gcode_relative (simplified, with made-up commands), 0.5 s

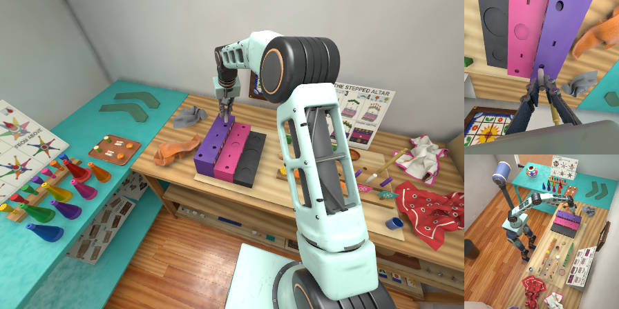R 613 385 226, 24 13 -96, -49 87 -1, 15. Base. Camera -8 159 751, 59 19 -79, 30 -95 0

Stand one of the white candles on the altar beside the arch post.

G91 G1 X0.6 Y3.9 Z-17.5 A0.0 B0.0 C0.0 S0.0
